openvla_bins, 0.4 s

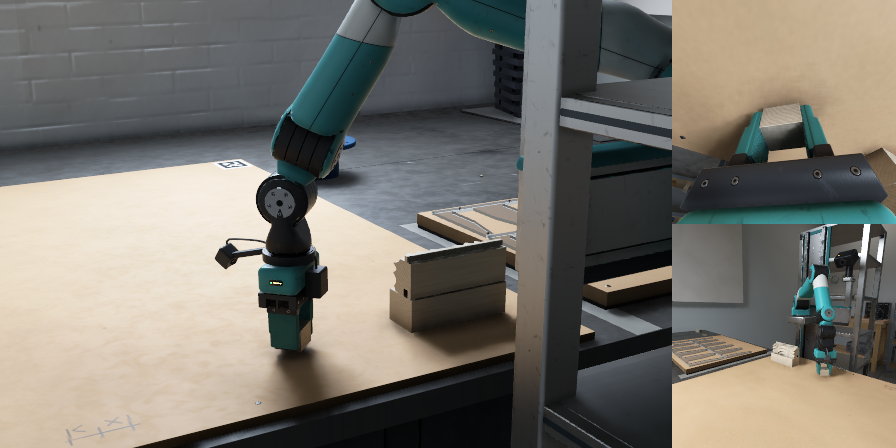R -59 145 1208, 2 96 28, 31 -27 91, 39. Camera 481, -1 -96 -28

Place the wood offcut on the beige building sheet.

128 133 130 128 128 128 215
